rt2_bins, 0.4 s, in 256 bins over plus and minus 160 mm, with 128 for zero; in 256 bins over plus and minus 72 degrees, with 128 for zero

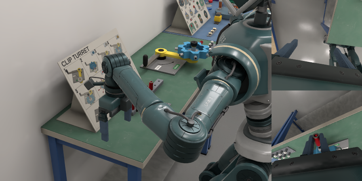R 278 -431 92, 31 -4 -95, 15 99 0, 18. L 301 418 181, 1 0 -100, 0 -100 0, 110. Base. Camera -195 1113 798, 46 -74 -50, -85 -53 1

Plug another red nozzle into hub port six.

0 141 127 128 128 128 128 255 128 128 128 128 128 128 0 128 128 128
